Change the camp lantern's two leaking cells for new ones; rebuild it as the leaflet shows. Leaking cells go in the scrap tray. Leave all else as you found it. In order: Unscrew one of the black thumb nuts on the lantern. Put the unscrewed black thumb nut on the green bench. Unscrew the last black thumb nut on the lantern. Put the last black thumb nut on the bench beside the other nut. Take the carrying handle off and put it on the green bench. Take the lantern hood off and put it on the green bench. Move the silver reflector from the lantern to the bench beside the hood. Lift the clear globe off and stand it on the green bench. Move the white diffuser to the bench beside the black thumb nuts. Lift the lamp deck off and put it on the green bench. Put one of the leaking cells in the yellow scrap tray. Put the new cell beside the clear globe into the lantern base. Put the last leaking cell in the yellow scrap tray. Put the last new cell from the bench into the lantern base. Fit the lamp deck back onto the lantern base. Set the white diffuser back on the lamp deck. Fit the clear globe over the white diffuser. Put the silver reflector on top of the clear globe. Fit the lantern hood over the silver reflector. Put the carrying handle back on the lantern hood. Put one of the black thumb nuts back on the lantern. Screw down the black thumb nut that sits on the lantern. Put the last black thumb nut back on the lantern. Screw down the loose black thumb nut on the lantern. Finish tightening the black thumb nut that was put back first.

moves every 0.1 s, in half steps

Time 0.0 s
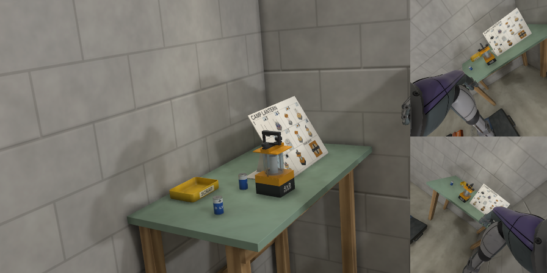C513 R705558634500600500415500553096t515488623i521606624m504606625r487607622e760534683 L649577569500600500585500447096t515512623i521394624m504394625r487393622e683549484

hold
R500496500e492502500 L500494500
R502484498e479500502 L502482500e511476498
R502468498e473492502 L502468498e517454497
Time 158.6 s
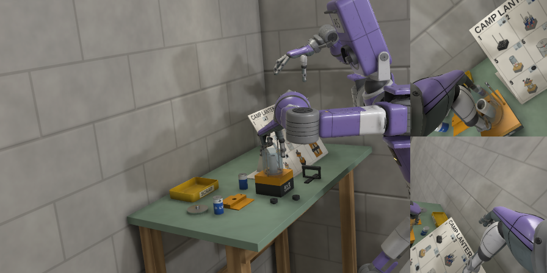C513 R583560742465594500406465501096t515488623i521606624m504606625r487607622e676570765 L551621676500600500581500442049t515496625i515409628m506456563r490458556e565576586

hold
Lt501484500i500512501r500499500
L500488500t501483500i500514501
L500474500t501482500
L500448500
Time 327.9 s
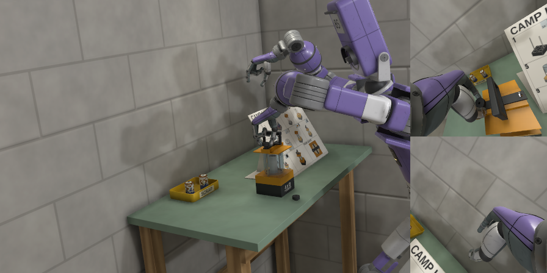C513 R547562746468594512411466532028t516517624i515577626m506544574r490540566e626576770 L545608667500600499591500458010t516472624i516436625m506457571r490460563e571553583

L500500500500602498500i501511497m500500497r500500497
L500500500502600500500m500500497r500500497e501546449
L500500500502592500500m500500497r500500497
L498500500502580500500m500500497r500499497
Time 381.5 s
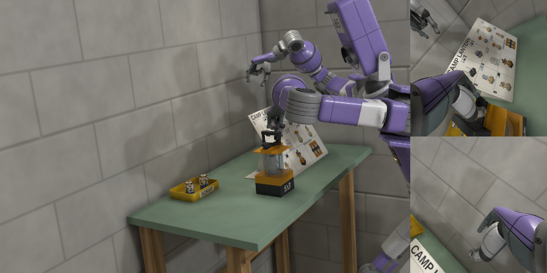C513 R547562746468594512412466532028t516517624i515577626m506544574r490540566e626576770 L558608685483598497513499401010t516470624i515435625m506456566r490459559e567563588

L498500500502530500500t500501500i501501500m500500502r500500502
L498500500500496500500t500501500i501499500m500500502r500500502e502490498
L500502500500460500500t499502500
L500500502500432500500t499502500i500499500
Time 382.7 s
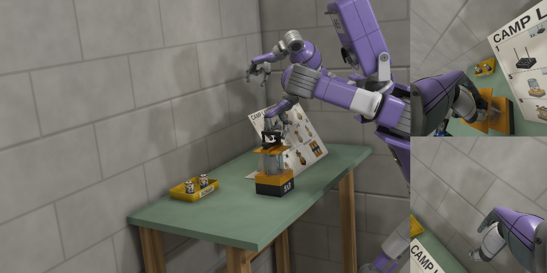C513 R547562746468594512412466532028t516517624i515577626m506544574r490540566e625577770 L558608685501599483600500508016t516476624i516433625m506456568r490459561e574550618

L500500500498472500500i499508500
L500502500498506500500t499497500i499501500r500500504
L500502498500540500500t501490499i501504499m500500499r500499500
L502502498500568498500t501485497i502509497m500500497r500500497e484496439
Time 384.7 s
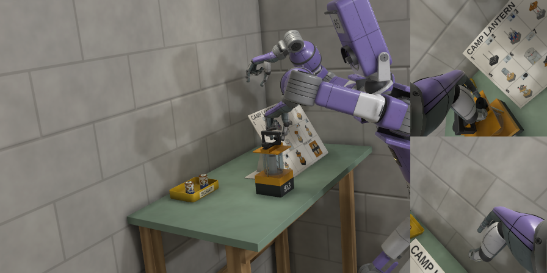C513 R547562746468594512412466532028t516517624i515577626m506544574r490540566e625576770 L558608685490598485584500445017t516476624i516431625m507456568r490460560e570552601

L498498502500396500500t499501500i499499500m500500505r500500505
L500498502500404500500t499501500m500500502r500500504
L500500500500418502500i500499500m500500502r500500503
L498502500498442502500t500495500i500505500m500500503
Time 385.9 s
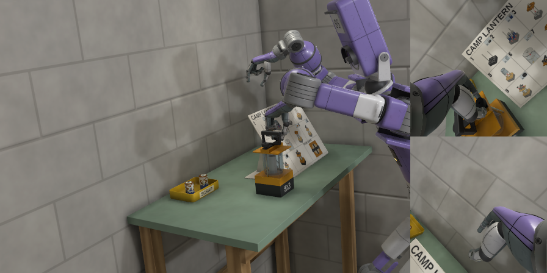C513 R547562746468594512412466532028t516517624i515577626m506544574r490540566e625576770 L558608685487598487571500429010t516472624i516436624m507456570r490460561e569554601

L503500497500606498500t499488497m500500497r500500497e487544416
L501500496502600498500m500500497r500500497
L501500496502582500500
L500500498502556500500t500495499i501506499
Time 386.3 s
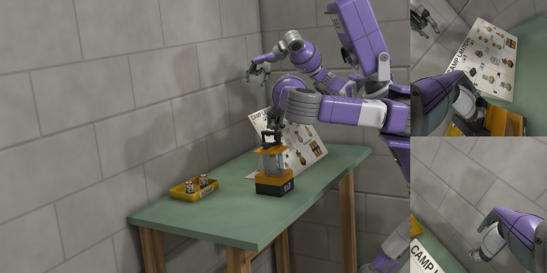C513 R547562746468594512411466532028t516517624i515577626m506544574r490540566e625576770 L558608685483598496518499402010t516471624i516436625m507456567r490460558e567563588

L498500500502530500500t500501500i500501500m500500502r500500502
Lt500501500i500499500m500500502r500500502
Lt500501500i500499500
Lt499502500i500498500
L500500500t499502500
hold
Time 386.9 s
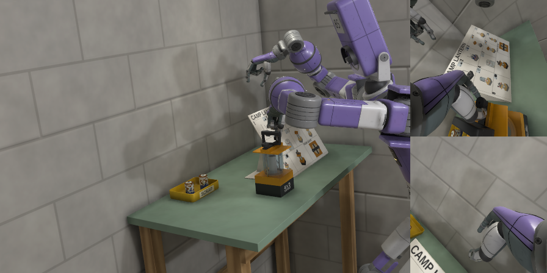C513 R547562746468594512412466532028t516517624i515577626m506544574r490540566e625576770 L558608685482598499505500400014t516474624i516433625m507456569r490460560e566565587

L502500500500486500500t500502500i500498500m500500502r500500502
L500500500500460500500t500502500r500500504e506468511
L500500502500432500500t500502500i500498500m499500504r500500504
L499500504500410500500m499500504r500500503
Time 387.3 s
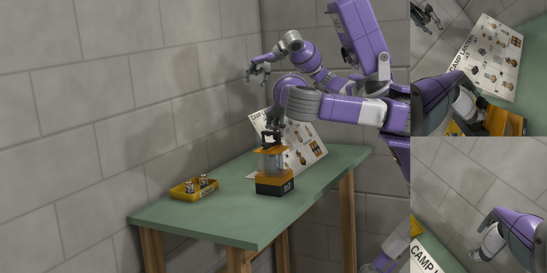C513 R547562746468594512412466532028t516517624i515577626m506544574r490540566e626576770 L558608684483598494533500405017t516476624i516431625m507456571r490460564e567560589

L499500504500398500500m500500502r500500502
L497498503500396500500i499499500m500500501e516456587
L497500503500396502500m500500501r500500501
L498500502500396502500
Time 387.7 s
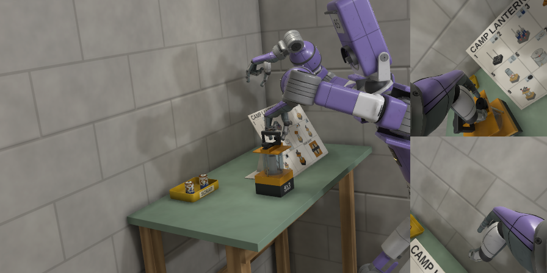C513 R547562746468594512411466532028t516517624i515577626m506544574r490540566e625576770 L558608685492599485589500454019t515476624i515429625m506457574r490460566e570552606

L498500500500404502500e522488589
L498500500498418502500
L498500498498442500500t499496500i500505500
L498502498500474500500t500490500i501511500
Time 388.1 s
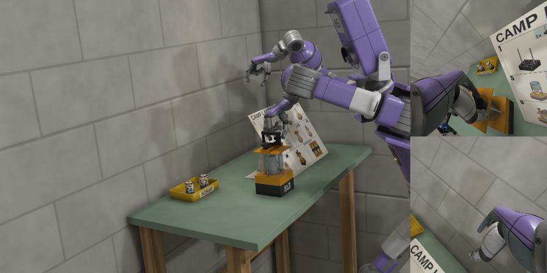C513 R547562746468594512412466532028t516517624i515577626m506544574r490540566e626576770 L558608685502598482599501513017t515476624i515430625m506457574r490460566e574551622

L500502498500508500500t500490500i501512500
L502502498500540500500t500499500i500500499
L500502498500570498500t500496498i501503498m500500498r500500499e486492440
L500502498500590498500t500490497i501508497m500500497r500500497
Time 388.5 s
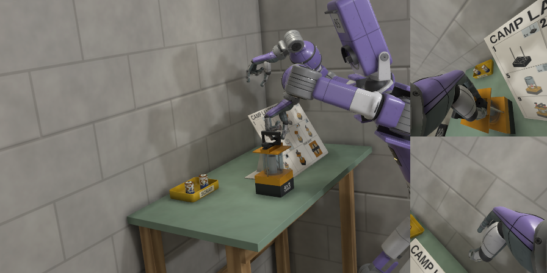C513 R547562746468594512412466532028t516517624i515577626m506544574r490540566e626576770 L558608685498598482599500488012t516473624i516435625m506456574r490460566e573550616

L502500498500600500500t500488497i502511497m500500497
L502500498500604500500t500486497i502512497m500500497r500500497
L502500498500606500500m500500497r500500497e483534406
L503500497500606498500m500500497r500500497
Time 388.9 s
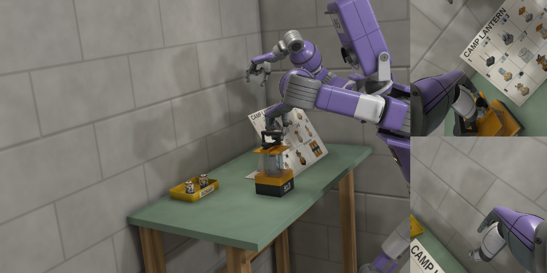C513 R547562746468594512412466532028t516517624i515577626m506544574r490540566e626576770 L558608685486598488565500424010t516472624i516436625m506456570r490460562e568555597

L503500497500600498500i501513496m500500497r500500497
L500500498502582500500m500500497r500499497
L500500498502556500500t500494498i501507498m500500499r500500499
L500500498502530500500t500501500i501500500m500500502r500500502
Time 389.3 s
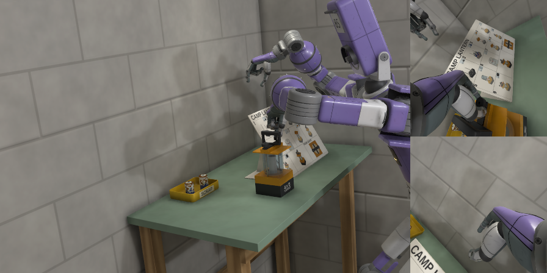C513 R547562746468594512411466532028t516517624i515577626m506544574r490540566e626576770 L558608685482598497511499401010t516471624i515436625m506456566r490459558e567564587

L500500500502496500500i501499500e503490497
L500500502500460500500t500502500i501499500
L500500502500432500500t500502500i500498500
L500500502500412500500t500503500i500498500
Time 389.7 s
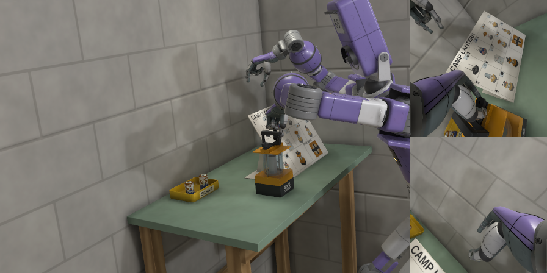C513 R547562746468594512412466532028t516517624i515577626m506544574r490540566e625576770 L558608684483598493535499406014t516473624i516433625m506456569r490459560e568559590

L497500503500402500500t500503500i500497500
L497500503502398500500e516458581
L497498503502396502500t500502500m500500502r500500502
L498498502500396502500t499501500i499499500m500500504r500501503
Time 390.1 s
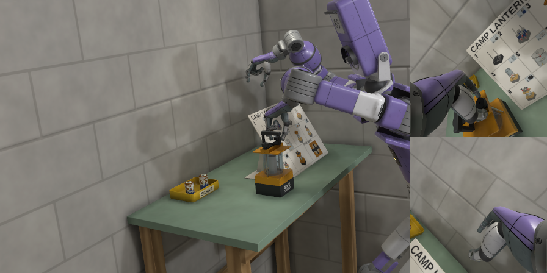C513 R547562746468594512412466532028t516517624i515577626m506544574r490540566e625576770 L558608685492599485589500455018t516476624i516430625m506456569r490459561e571551606

L498500502498404500500m500500504r500500504e524488591
L498500500498420500500m500500503r500500503
L498500500498442502500t499494500i499505500m500500502r500500503
L500502498500472502500t500489500i500511500
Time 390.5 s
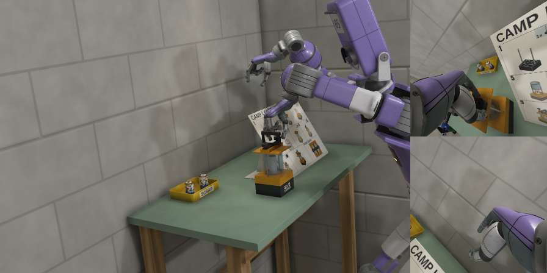C513 R547562746468594512412466532028t516517624i515577626m506544574r490540566e625576770 L557608685502598482599501513017t515475624i515431625m507456574r490460565e575550622

L500502498500508500500t500491500r500500501
L500502498500542500500t501498499i501501499r500500499
L500502500500570498500t500493497i501505497m500500497r500500497
L502502500500590498500t500487496i501510496e480500420
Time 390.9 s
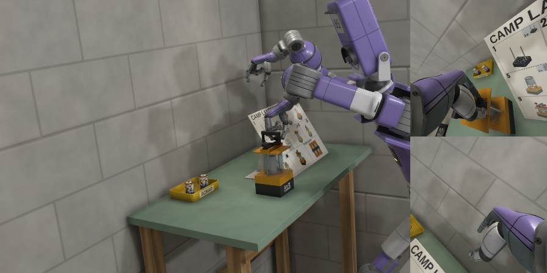C513 R547562746468594512412466532028t516517624i515577626m506544574r490540566e625576770 L558608685498598482599500489012t516473624i516436625m507456573r490460565e573550616

L502500498500602498500m500500497r500500497
L502500498500608500500t500486496i502511497m500500497r500500497
L502500498502606500500m500500497r500500497e483536408
L503500497502606500500m500500497r500500497
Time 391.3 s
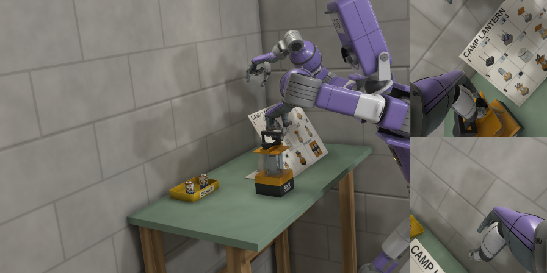C513 R547562746468594512412466532028t516517624i515577626m506544574r490540566e626576770 L558608685488598486571499430010t516471624i515436625m507456570r490460561e569554597

L503500497500598500500m500500497r500499497
L500500498500584498500
L500500498502558498500t500494499i501507499
L500500500502530500500t500501500i500501500m500500502r500501502
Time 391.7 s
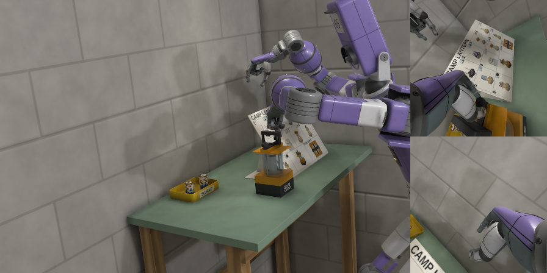C513 R547562746468594512411466532028t516517624i515577626m506544574r490540566e626576770 L558608685482598498510499400010t516471624i516435625m507456566r490459558e567563587

L500500500502494500500i500499500m500500502r500501502
L500500502500460500500t500501500i500499500e506470511
L498500502500432500500t500502500i500498500
L500500502500412500500t500503500i500498500
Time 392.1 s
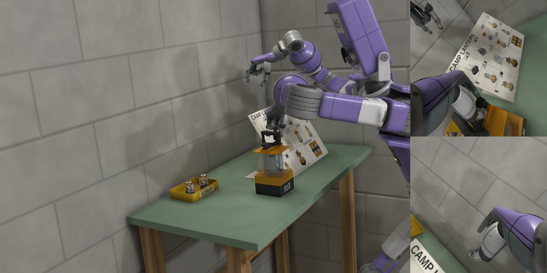C513 R547562746468594512411466532028t516517624i515577626m506544574r490540566e625576770 L558608685484598494533499406013t516473624i516433625m507456568r490460560e568559590

L499500504500400500500
L497498503500396502500e517456585
L495498503500396502500t500501500i500499500m500500502r500500502
L496500501500398502500t500501500i500498500m500500504r500500504
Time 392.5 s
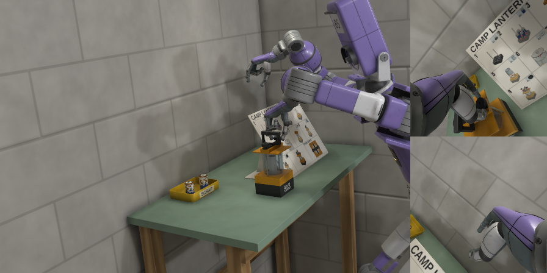C513 R547562746468594512412466532028t516517624i515577626m506544574r490540566e625576770 L558608685492598484589500455016t515475624i516431625m507456569r490460560e571551606

L498500502500404502500m500500504r500500504
L500500500500420502500t500501500r500500503
L500500500500444500500i500506500m499500503r500500503
L500502498498474500500i500512500
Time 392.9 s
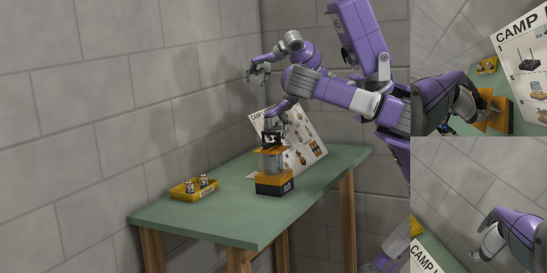C513 R547562746468594512412466532028t516517624i515577626m506544574r490540566e625576770 L558608685502599483599500513018t515476624i516431626m506456573r490460565e574551621

L500502498498508500500i500507500
L500502498500540500500t500493500i500503499m500500499r500499500
L502502498500568498500t500488498i501507497m500500497r500499498
L502502498500590498500t501485497i502511496r500500497e478506420
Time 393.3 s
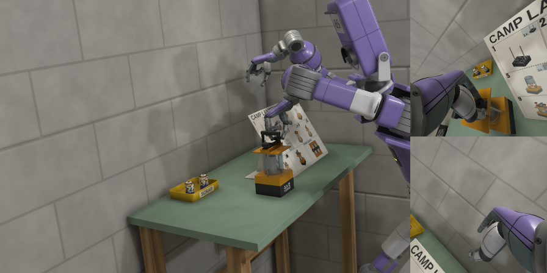C513 R547562746468594512412466532028t516517624i515577626m506544574r490540566e625576770 L558608685497598482599500487012t516473624i515436625m506456573r490460565e572551616

L502500500500600498500m500500497r500500497
L504500499500604500500t501486497i502513496m500500497r500500497e479526404
L504500499502602498500m500500497r500500497
L502500498500604498500m500500497r500500497e489538418
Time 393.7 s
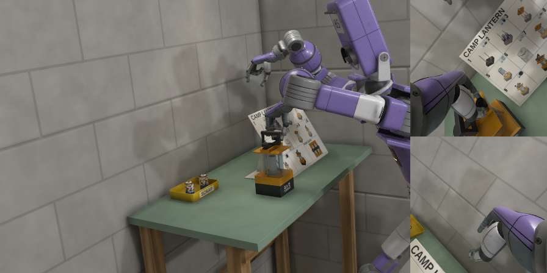C513 R547562746468594512411466532028t516517624i515577626m506544574r490540566e625576770 L558608685486598488564499423010t516472624i516437625m506456569r490460561e568556597

L503500497500596498500m500500497r500499497
L503500497502580498500
L500500498502556498500t500494498i501507498r500500499
L500500500502528500500t500501500i500501500m500500502r500501502
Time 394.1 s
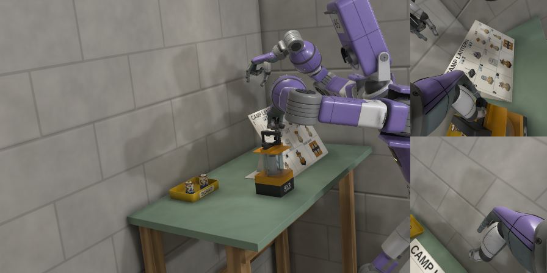C513 R547562746468594512411466532028t516517624i515577626m506544574r490540566e626576770 L558608685482598498510500400010t516472624i516436625m506456566r490459558e567564587

L500500500500508500500t500501500i500499500m500500502r500501502
Lt500502500i500499500
Lt500502500i500499500
Lt500503500i500498500
Lt500503500i500497500
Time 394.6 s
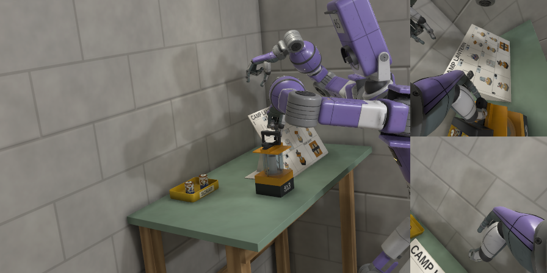C513 R547562746468594512412466532028t516517624i515577626m506544574r490540566e625576770 L558608685482598498506500400015t516474624i516434626m506456568r490460560e567565587

Li500497500m500500501r500500501
L500500500500498500500m500500502r500500503
L500500500500476500500t499501500i499498500m500501503r500500504
L500500502500448500500m500501504r500500504
